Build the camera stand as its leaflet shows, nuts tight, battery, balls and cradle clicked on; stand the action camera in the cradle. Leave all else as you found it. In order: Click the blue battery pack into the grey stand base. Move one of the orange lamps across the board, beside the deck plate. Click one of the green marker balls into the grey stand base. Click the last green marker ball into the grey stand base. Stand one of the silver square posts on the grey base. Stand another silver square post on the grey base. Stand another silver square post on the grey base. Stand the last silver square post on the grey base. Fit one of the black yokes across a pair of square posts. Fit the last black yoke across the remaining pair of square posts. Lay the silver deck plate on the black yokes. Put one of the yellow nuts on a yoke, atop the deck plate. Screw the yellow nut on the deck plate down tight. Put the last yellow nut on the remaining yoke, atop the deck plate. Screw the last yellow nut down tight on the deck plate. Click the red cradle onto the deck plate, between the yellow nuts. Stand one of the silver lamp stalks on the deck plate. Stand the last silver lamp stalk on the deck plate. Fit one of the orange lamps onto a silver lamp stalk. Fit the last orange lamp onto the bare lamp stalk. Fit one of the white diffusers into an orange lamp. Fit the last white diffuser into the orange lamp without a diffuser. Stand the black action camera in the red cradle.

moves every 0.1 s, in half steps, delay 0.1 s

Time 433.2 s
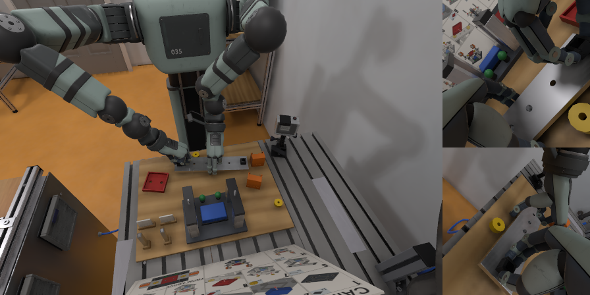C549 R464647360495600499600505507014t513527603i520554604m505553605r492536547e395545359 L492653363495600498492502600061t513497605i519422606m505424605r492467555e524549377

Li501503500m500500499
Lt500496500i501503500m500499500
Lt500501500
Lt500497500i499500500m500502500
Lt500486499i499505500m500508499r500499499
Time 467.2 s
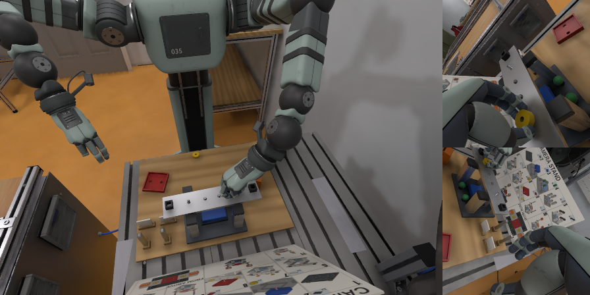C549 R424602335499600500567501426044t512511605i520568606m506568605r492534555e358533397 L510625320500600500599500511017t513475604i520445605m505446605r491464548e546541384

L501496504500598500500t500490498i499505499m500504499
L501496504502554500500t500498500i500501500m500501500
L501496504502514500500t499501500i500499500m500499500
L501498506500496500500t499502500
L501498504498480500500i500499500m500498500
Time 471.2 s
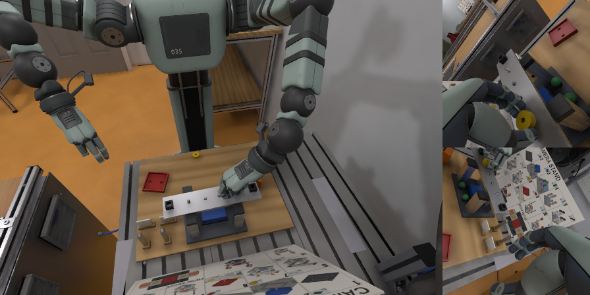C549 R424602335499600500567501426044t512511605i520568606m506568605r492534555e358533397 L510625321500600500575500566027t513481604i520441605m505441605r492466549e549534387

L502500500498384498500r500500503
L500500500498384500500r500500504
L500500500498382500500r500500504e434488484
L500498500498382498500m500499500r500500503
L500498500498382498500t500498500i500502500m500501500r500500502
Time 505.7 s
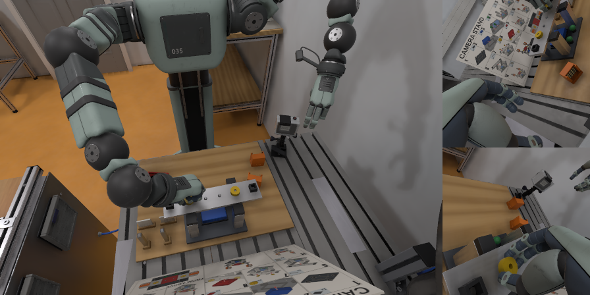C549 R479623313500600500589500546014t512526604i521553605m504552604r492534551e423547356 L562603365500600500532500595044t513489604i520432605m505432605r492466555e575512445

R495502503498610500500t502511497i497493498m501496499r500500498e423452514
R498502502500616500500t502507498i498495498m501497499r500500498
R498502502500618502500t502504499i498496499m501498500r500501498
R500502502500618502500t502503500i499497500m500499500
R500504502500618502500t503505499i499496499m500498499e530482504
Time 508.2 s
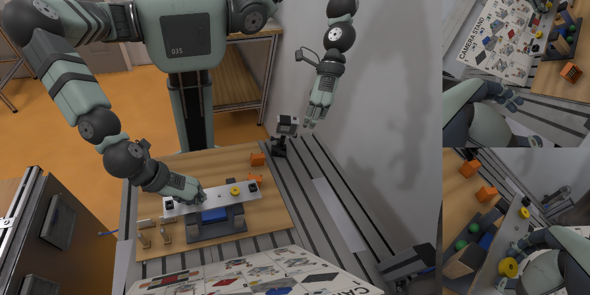C549 R479624313499600500598501521027t512519605i520559605m505559605r492533555e417542357 L561603365500600500532500595044t513489604i520432605m505432605r492466555e575512445

R497498503500400498500t501510498i499496499m500496498
R497498505500442498500t500501500i500499500m500499500
R497498505500494500500t500499500
R495498503500552500500t501513496i499492498m500493498r500500499
R495498503500596500500t503528489i498485495m499486494r500500498
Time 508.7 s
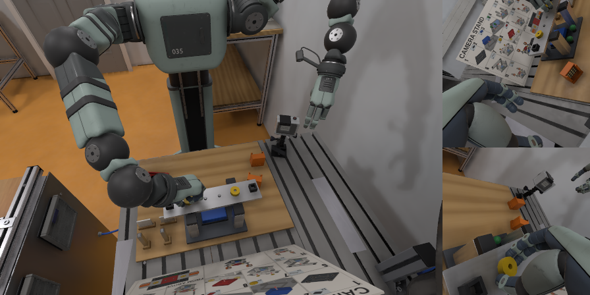C549 R479624313500600500587500549019t513524604i520556605m505555605r492534555e423547355 L562603365500600500532500595044t513489604i520432605m505432605r492466555e575512445

R497498503500614500500t505537481i497480492m499482491r500500497e421450514
R499498504502618500500t505532484i497482493m499484492
R499498504500618502500t506529487i497483494m499486494r500500498
R499498504500618502500t506525489i498486495m499488495r500500498
R500498502500618502500t505520493i499489497m499491497r500500498
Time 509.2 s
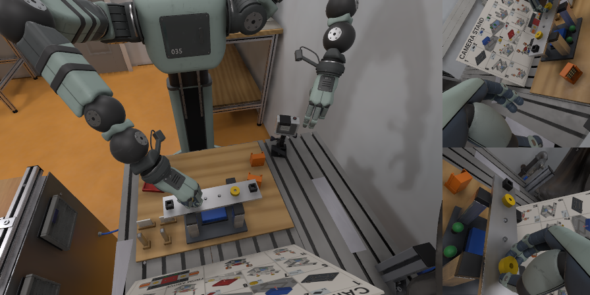C549 R479624313500600501584501445014t511526604i519554605m505553604r492534552e410535359 L561603365500600500532500595044t513489604i520432605m505432605r492466555e575512445

R500500502500620502500t504514496i500492498m500494498r500500498e561488501
R502500502498620502500t503510498i500494499m500496499r500500498
R502500502498618502500t503507498i499496499m500498499r500500498
R500500500498618502500t503505498i499497499m500499499r500501498
R500500502498612502500t502504499i499498500m500499500r500501499
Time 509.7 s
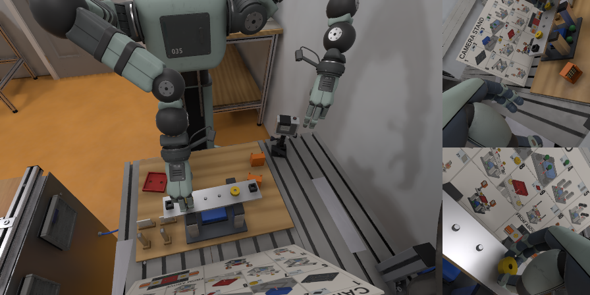C549 R479624313500600501488501401017t512524604i520554605m505553605r492534549e434535361 L561603365500600500532500595044t513489604i520432605m505432605r492466555e575512445

R501500504498570500500t501502500i500499500m500499500r500500501
Rt500501500i501500500m500500501
R496500501500500500500t500500501i501500500m500501500
R496500501500488500500t501500500i500501500
R498500502500448500500t500499500i500502500
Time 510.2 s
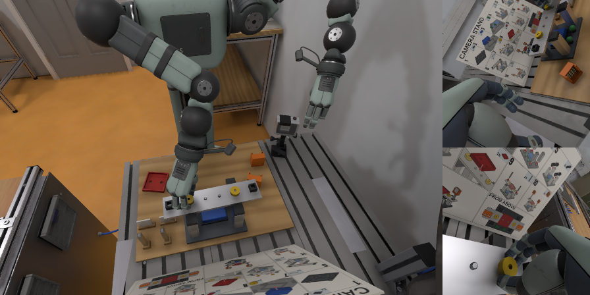C549 R480624313500600500467500405019t511523605i521556605m505554605r492534549e442538362 L561603365500600500532500595044t513489604i520432605m505432605r492466555e575512445

R498500502502406500500t500497500i500504500m500503500
R495498503500386498500t500495500i500505500m500505500r500500502
R495498503500382498500t501496500i500503500m500505500r500500504
R496496501500382498500t501498500m500503500r500500504
R500496500500382498500i499500500r500500504
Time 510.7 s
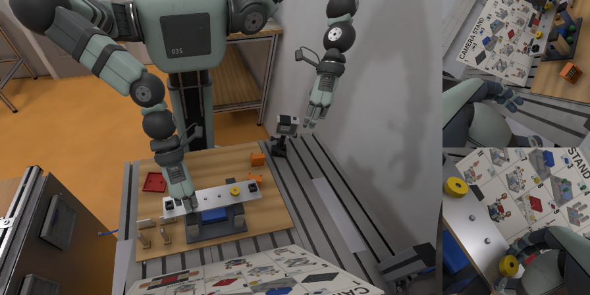C549 R479624314499600501558501419029t512518605i521560605m505560605r492534553e415533360 L561603365500600500532500595044t513489604i520432605m505432605r492466555e575512445

R500496500500382498500
R498498500501382496500
R498498500501382496500t500501500
R498498502500382498500t500503500i500498500m500499500
R498498502500384498500t500506500i500495500m500495500
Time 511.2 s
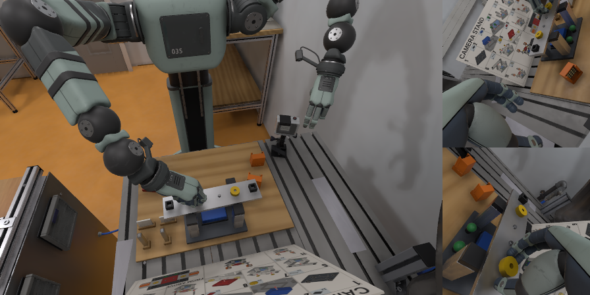C549 R479624313500600500599500516028t512519605i520560605m505560605r492534555e416541357 L561603365500600500532500595044t513489604i520432605m505432605r492466555e575512445

R498498502500392498500i500495500
R497498503500430500500t500502500i500498500m500498500
R497498505t501508498i500496499m500498499
Rt502516494i499492497m500494497r500500498
Rt501511496i499495498m500496498
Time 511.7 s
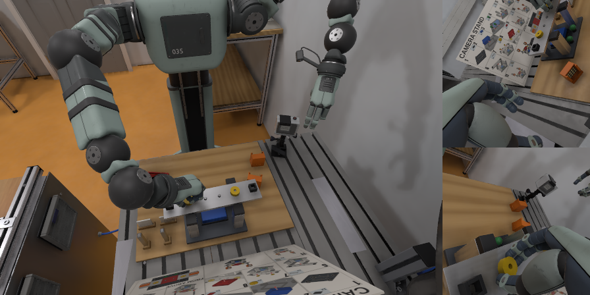C549 R479623313500600500577500564017t513525604i520555605m505555605r492534555e427551355 L561603365500600500532500595044t513489604i520432605m505432605r492466555e575512445

Rt501512496i499494498m500495498r500500497
R500496502500500500500t501516494i499491497m500493497
R500498502500520500500t502521492i499488497m500490496r500500498
R497498503500566500500t502522491i499488496r500500498
R495498503500602500500t503524491i498487496m500489496r500500498
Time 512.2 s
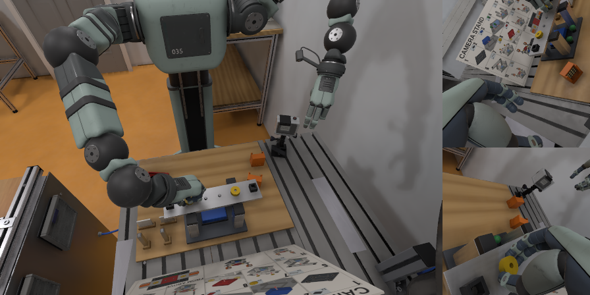C549 R479624313500600500589500545015t512527603i521555605m505555604r492534551e422546356 L562603365500600500532500595044t513489604i520432605m505432605r492466555e575512445

R497498503500614500500t504524490m500488495r500500498e427450515
R500498502500616500500t505525490i497487496r500500498
R500500502500618502500t505522491i497488496m499489496r500501498
R500500502500618502500t505519493i498490497m499491497
R500500502500618502500t504515495i498492498m500493498r500501499e534480505
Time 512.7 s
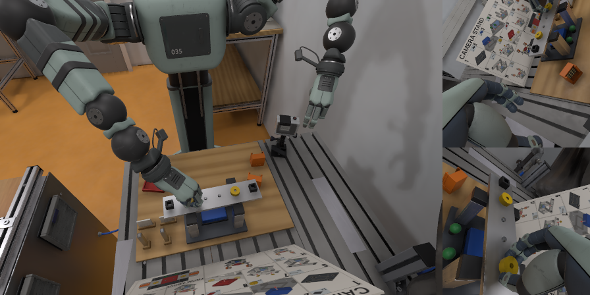C549 R479624313500600501580501440015t512527604i520554605m505554604r492535548e411534360 L561603365500600500532500595044t513489604i520432605m505432605r492466555e575512445

R500500502500618502500t504513496i499493498m500495498r500501499
R500502500498618502500t503511497i498494498
R500502500498618502500t503509498m500496499
R500500500500618502500r500501499
R500500500500600502500t501506498i500497499m500498499
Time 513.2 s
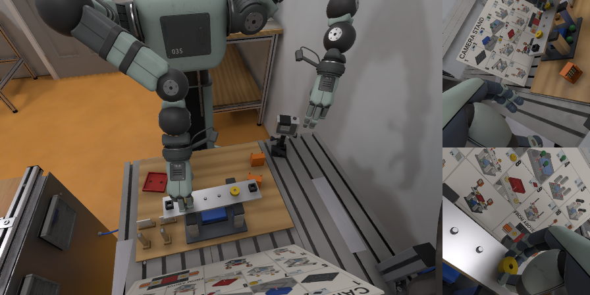C549 R479624313500600500483501402017t513525604i520554605m505554604r492536547e436535362 L561603365500600500532500595044t513489604i520432605m505432605r492466555e575512445

R500500502500554502500t500502499i501500500m500500499r500500501
R498500502500514500500t500500499i501501500r500499501
R496500501500498500500t501500500i500501500m500501500
R498500502500478500500t501500500i500501500
R500500502500434500500t501500500i500502500m500502500e432482485
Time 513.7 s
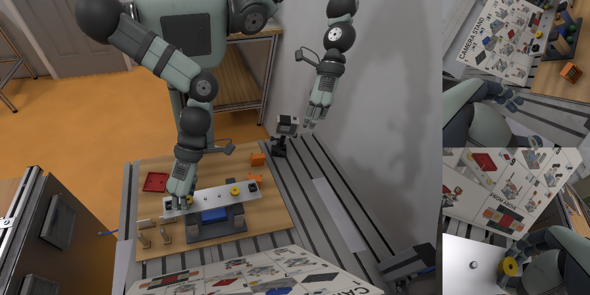C549 R479624313500600500467500406020t512523604i521556605m505556604r492535548e442537363 L561603365500600500532500595044t513489604i520432605m505432605r492466555e575512445

R498500502500398498500t500497500i500504500m500504500
R495500503502386498500t500497500i500502500m500503500
R495498503502382498500m500501500
R498496502501382496500t500498500r500499503
R498498500499382496500i499501500m500500501r500499505
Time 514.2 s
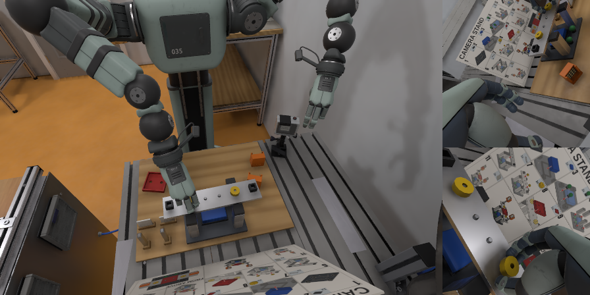C549 R479624313499600501572501430026t512520604i521558605m505559604r492535549e414533360 L561603365500600500532500595044t513489604i520432605m505432605r492466555e575512445

R500498500500382498500
R500498500500380498500r500499504
R498498500501380496500m501501500r500500503
R496498501501384496500t500502500i500499500m501498500r500500503
R498498502500388498500t500504500i500497500m500495500
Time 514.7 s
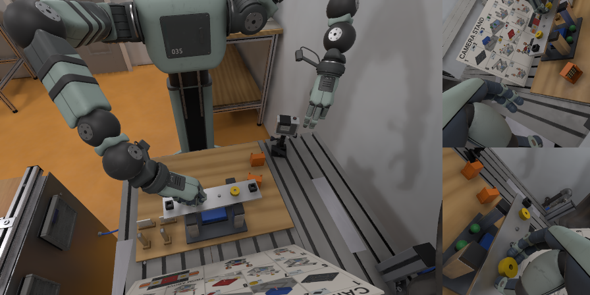C549 R479624313500600500594500534026t512520604i520559605m506558605r492534555e418543356 L561603365500600500532500595044t513489604i520432605m505432605r492466555e575512445

R499498504500402500500
R499498506500446500500t500504500i500496500
R497498505500500500500t500501500i500501500m500499500
R495498505502556500500t502517495i499493498m500492497r500500498
R495498503502594500500t504530487i498487495m500486493
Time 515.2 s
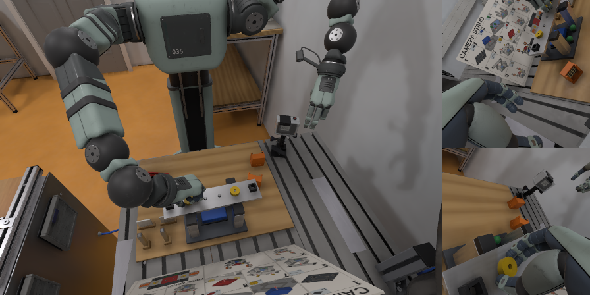C549 R479624313500600500588500548019t512524604i519556605m505554605r492534555e423547355 L561603365500600500532500595044t513489604i520432605m505432605r492466555e575512445

R495500503500610500500t505535482i498483494m499482491r500500497e423448514
R499498504500616502500t505531485i498485495
R499498504500618502500t504530486r500500498
R500498502500620502500t504527488m501485493r500500498
R500500502500620502500t503523490i499489496m502489495r500500498e525478507
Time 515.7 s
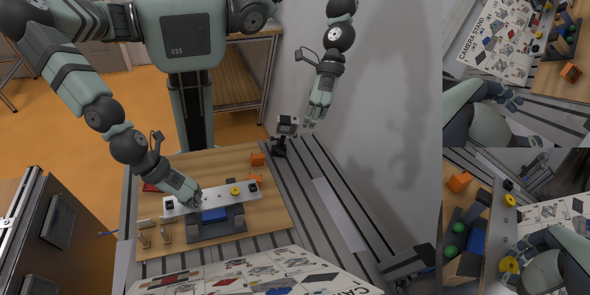C549 R479624313500600501584501445014t512526604i519555604m503552604r492534552e410535360 L561603365500600500532500595044t513489604i520432605m505432605r492466555e575512445

R500500502498618502500t502518494i499491498m502492497r500500498
R500500502498618502500t502513496i499494499m501494498r500500498
R500500502500620502500t501510497i499496499m501495498r500500498
R500500500500620502500t501507498i499497499m500496499r500501498
R500500500498612502500t501505499i499498499m500498499r500500499
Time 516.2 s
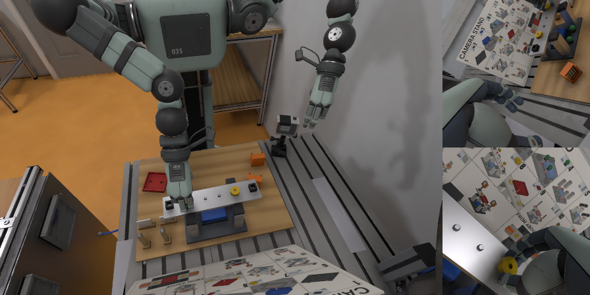C549 R479624313500600501488501401017t511524604i520554605m505553605r492534549e435535362 L561603365500600500532500595044t513489604i520432605m505432605r492466555e575512445

R499500504498570502500t501502500i500499500m500499500
R499500504t501501500i500501501m500500499r500499501
R498500502500500500500t501500500m500501500r500500501
R497500503500488500500i500501500
R498500502500448500500t501500499i500501499m500501500e446486486
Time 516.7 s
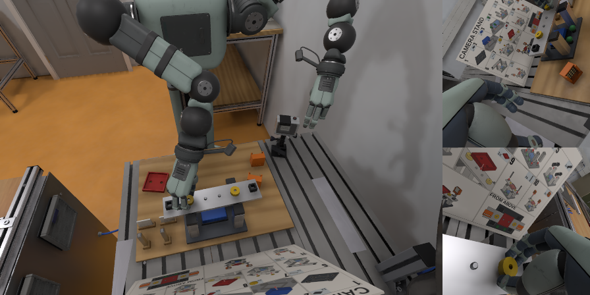C549 R479624313500600500463500407019t511523604i520556605m505555605r492534549e443538363 L561603365500600500532500595044t513489604i520432605m505432605r492466555e575512445

R498500502500406498500t501497499i500503499m500503500
R495498503500386498500t500496500i500504500m500504500
R493498503500382498500t500496500i500502500
R496496501500382498500r500500502
R500496500500382498500r500499504
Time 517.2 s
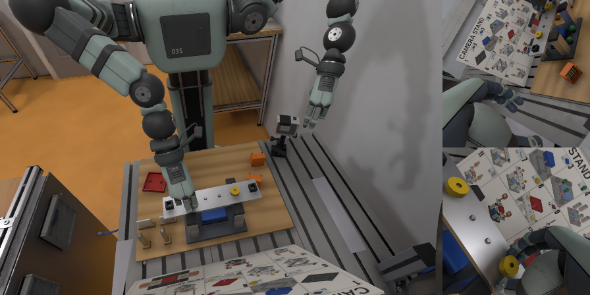C549 R479624314499600501559501419027t512519604i520559605m505559605r492534550e415533360 L561603365500600500532500595044t513489604i520432605m505432605r492466555e575512445

R500498500501382496500r500499505
R498498500501382496500r500500504
R496498499500382498500t501500501i500501501
R498498502500382498500m501499500
R498498502500384498500t500504500i500497500m501496500r500500501
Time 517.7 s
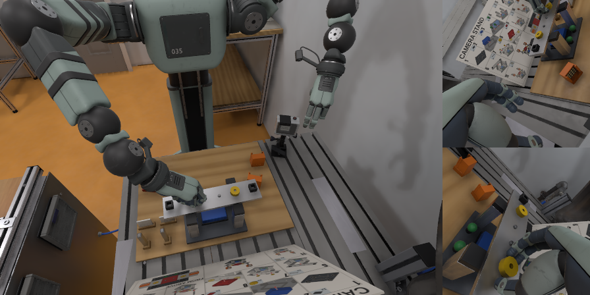C549 R479624313500600500599500517028t513518604i520560605m505559605r492534555e416542357 L561603365500600500532500595044t513489604i520432605m505432605r492466555e575512445

R498498502500392498500t500505500i500495500
R497498503500432500500t500505500i500495500m500496500
R497498505500476500500t500503500i500499500m500498500
Rt501515496i499493498m499493498r500500498
Rt503528488i498487495m499487494
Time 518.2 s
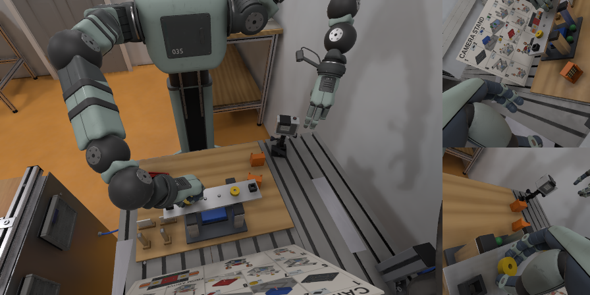C549 R479623313500600500577500564018t512524604i520555605m505555605r492534555e427552355 L561603365500600500532500595044t513489604i520432605m505432605r492466555e575512445

Rt504530487i498485495m499485493r500500497
Rt503526489
Rt501518493i499490497m500489495r500500498
R498498502500520500500t500512497i499494499m500493498r500500498
R498500502500566502500t500508497i499496499m500495498r500500498
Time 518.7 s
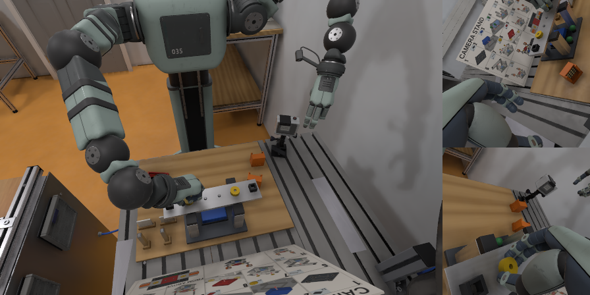C549 R479624313500600500580500559016t513525604i521553605m505554605r492534552e426550355 L561603365500600500532500595044t513489604i520432605m505432605r492466555e575512445

R498500502500602502500t500505499i499498500m500496499r500500498e426442511
R497502503500614502500t500504499i499499499m500497499r500500498
R498502502500616502500r500501498
R498502502500618502500t501507498i499498499m500496498
R498502502500618502500t502510497i499496499m500494498
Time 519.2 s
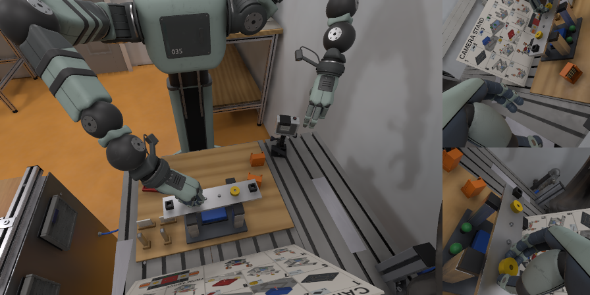C549 R479624313499600501592501460017t512524604i520554605m505555605r492535549e410536359 L561603365500600500532500595044t513489604i520432605m505432605r492466555e575512445

R498502502498618502500t503516495i499493499m500491497r500501499e530482504
R498502502498618502500t503523492i499489497m499487495
R498502502498616502500
R500502500500618502500t502520493i498491497m499488495r500501499
R500502500500620502500t502516495i498493498m500491497
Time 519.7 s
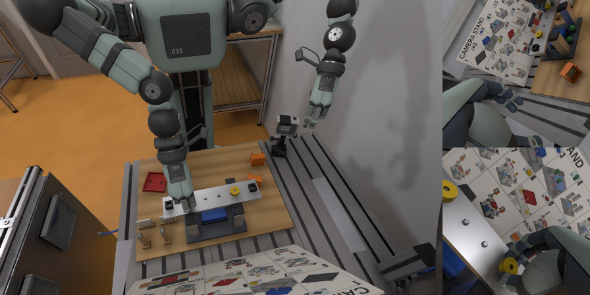C549 R479624313500600501505501400015t512525604i520553605m505554605r492536548e430534361 L561603365500600500532500595044t513489604i520432605m505432605r492466555e575512445

R498502502498600502500t501510497i499496499m500495498
R498502502498552502500t500502500i501499500m500499500r500499500
Rt500500499i501500500m500501500r500499501
R495502503502498500500t501500500i500501500
R497502503502478500500t501500500i500502500m500501500
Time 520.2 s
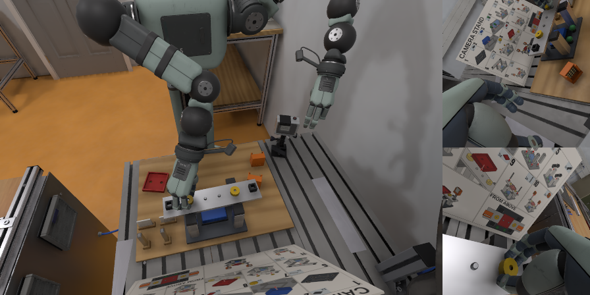C549 R479624313500600500461500408019t512523604i521554605m505555605r492535548e443538363 L561603365500600500532500595044t513489604i520432605m505432605r492466555e575512445

R498502502502434500500m500501500
R498500502500398498500t500497500i500504500m500504500e389474482
R495498503501384496500i500504500
R496498501501382496500
R498498502501382496500m500501500
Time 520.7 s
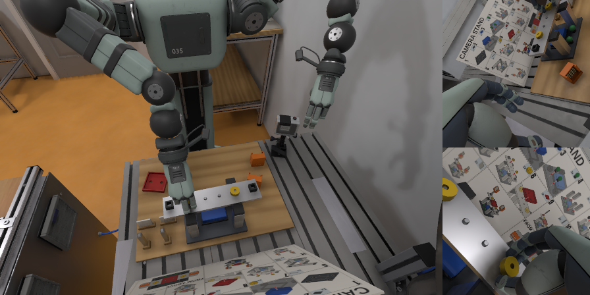C549 R479624313499600501546501411025t513521604i520559605m505559605r492535548e418533360 L561603365500600500532500595044t513489604i520432605m505432605r492466555e575512445

R500498500500382498500
R500496498500382498500
R500496500501382496500
R498496500501382496500r500500502
R498496500501382496500t500502500i500498500m501498500r500498507
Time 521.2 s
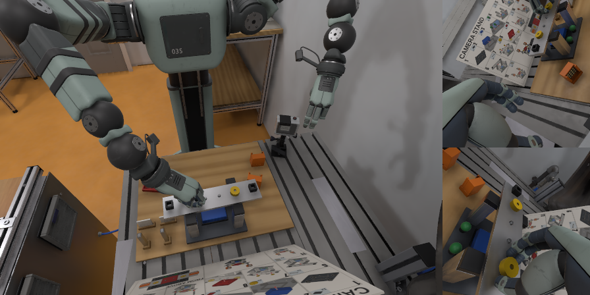C549 R479624313499600500600501501026t513520604i520559605m505559605r492535548e414540357 L561603365500600500532500595044t513489604i520432605m505432605r492466555e575512445

R498498502500386498500t500504500i500496500m501495500
R499498504500404498500i499496500r500499505
R499498506500448500500t500505499m500498499
R497498505500500500500t502519494i498491498m499492497r500501499
R495498503500554500500t503529487i498486495m499487494r500500497
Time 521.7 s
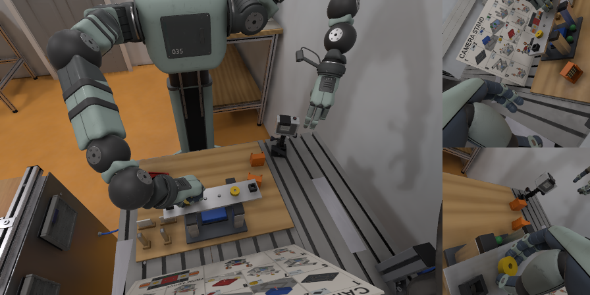C549 R479624313500600500580500560017t513525604i520555605m505554604r492534555e426550355 L562603365500600500532500595044t513489604i520432605m505432605r492466555e575512445

R495498503502592500500t503524491i499488496m499490496
R497498503500610502500i499487496m500490496r500500498e424452512
R499498504500616502500m500489496r500500498
R499498504500618502500i498488496m500490496r500500498
R499500504500620502500t504518493i498491497m499492497r500500498
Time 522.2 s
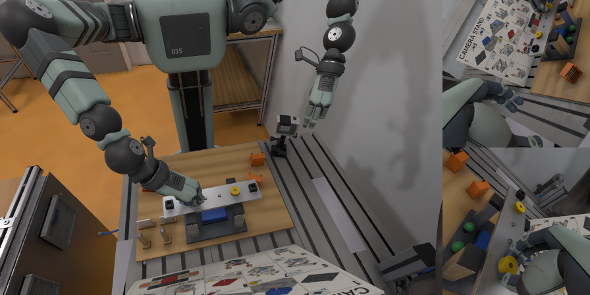C549 R479624313499600501589501455015t511526604i520554605m505553604r492534551e410538359 L561603365500600500532500595044t513489604i520432605m505432605r492466555e575512445

R499500504498620502500t504514496i498493498m499495498r500500498
R499500504498618502500t503510498i499495499m500496499r500500498
R500500502500618502500t503508498i499496499m500497499r500501498
R500500500500620502500t502507498m500498499
R500500500498620502500t502505498i499497499m500499499
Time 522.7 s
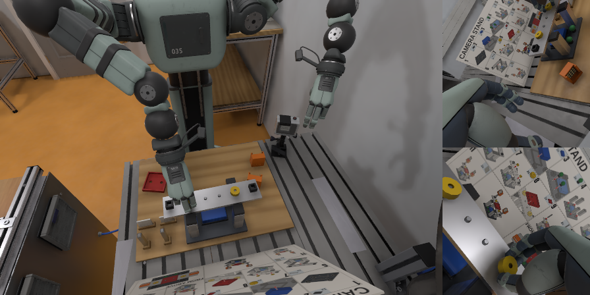C549 R479624313500600502510502401017t512525604i520555605m505553604r492535548e428534360 L561603365500600500532500595044t513489604i520432605m505432605r492466555e575512445

R502500502498612502500t501504499i500498499m500499500
R502500502498570502500t501502500i500499500m500499500
Rt500501500i500501500m500500501
R496500501500500500500t501500500m500501500
R495500503500488500500i500502500
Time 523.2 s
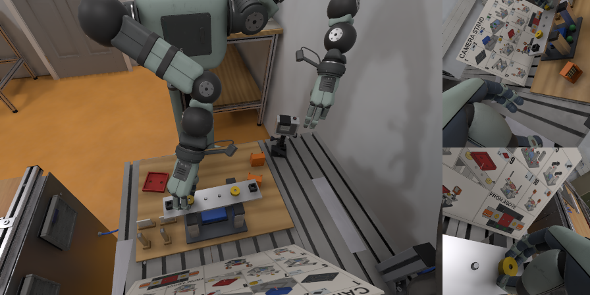C549 R480624313500600500460500408019t511523604i520555605m505554605r492535548e444539363 L561603365500600500532500595044t513489604i520432605m505432605r492466555e575512445

R496500501500448500500t501500500i500502500m500502500
R498500502500406500500t501497500i500503500m500503500
R495498503502386498500t501496500i500504500m500504500
R495498503502382498500i500502500
R498498502501382496500t500498500m500501500r500500501
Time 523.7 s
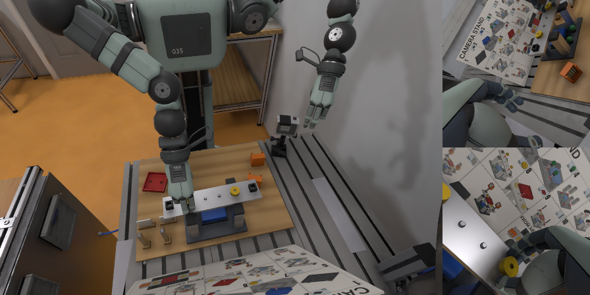C549 R479624313499600501539501408027t513520604i520560605m505558605r492535548e421532360 L561603365500600500532500595044t513489604i520432605m505432605r492466555e575512445

R500498502501382496500r500499501
R500498500501382496500r500499502
R498496500501380496500r500499503
R498496500500380498500m500501500r500500504
R498498502500382498500t500502500i500499500m500499500r500500505
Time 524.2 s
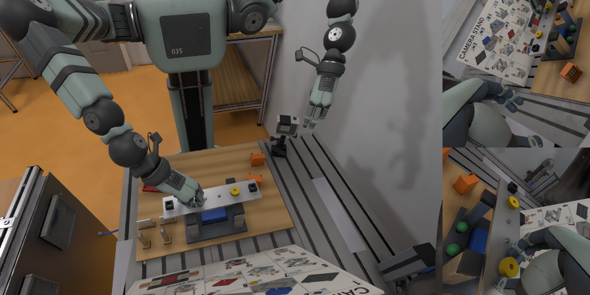C549 R479624313499600500600501495027t513519604i520559605m505559605r492534551e414539358 L561603365500600500532500595044t513489604i520432605m505432605r492466555e575512445

R498498502500388498500t500505500i500496500m500496500r500500504
R498498502500394498500
R497498503502430498500t500504500i500496500
R497498505502472500500t500507498m500498499
Rt502520493i499491497m500492496r500500498
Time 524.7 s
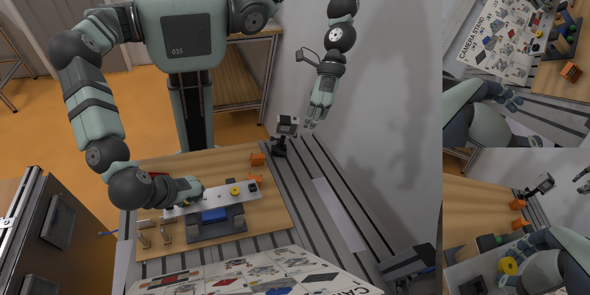C549 R479624313499600500576500565019t513524604i520556605m505555605r492534555e428553355 L562603365500600500532500595044t513489604i520432605m505432605r492466555e575512445

R495498505t504532485i498484494m500486493
Rr500500497
Rt503529486i498483494m499486494
Rt503527488m499487495r500500498
R497498503500518500500t502522491i498487496m499489496r500500498
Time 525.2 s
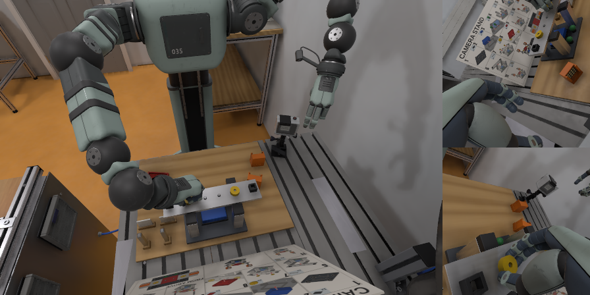C549 R479624313499600501576500564014t513527604i520555605m505553604r492534552e428553355 L561603365500600500532500595044t513489604i520432605m505432605r492466555e575512445

R497498503498560500500t502519493i498489497m500492497r500500498
R497500503498596500500t502513496i498493498m500495498r500500498e426438511
R497500503498612500500t502508498i499495499m500497499r500500498
R497500503500614500500t503505499i499497500m500498500r500500498
R498500502500614500500t503505499i500497499r500501498
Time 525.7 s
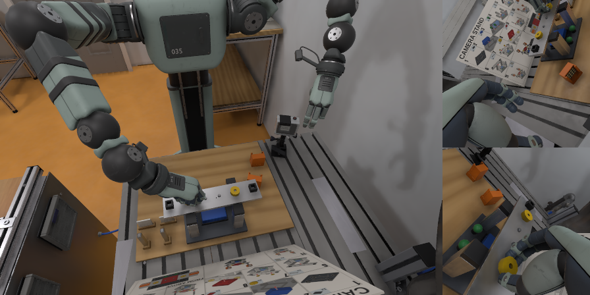C549 R479624313500600500599500486017t511525604i520555605m505554605r492534549e412538358 L561603365500600500532500595044t513489604i520432605m505432605r492466555e575512445

R500502502500614502500t503506498e492476510
R499502504500616502500
R499502504500616500500t503508498i499496499m500497499r499501499
R500502502500616500500t503513496i499493498m499494497
R500500500500616502500t504520493i498489497m499490496
